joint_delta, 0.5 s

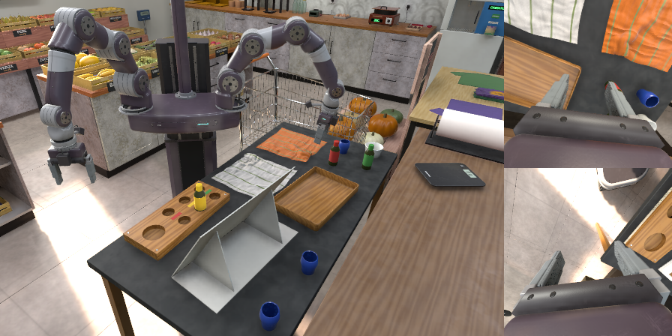R joints 26 24 22 107 0 27 -26, 382 -345 202, 0 0 -100, 0 100 0, 94. L joints 81 31 29 87 -5 40 -23, 107 569 174, -7 -12 -99, -81 58 -1, 68. Torso joints 817. Base. Camera 1352 101 836, -84 12 -54, 12 99 2

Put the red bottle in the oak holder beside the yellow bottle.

R500500500500499500501500 L584623439345545524334500 B500500500
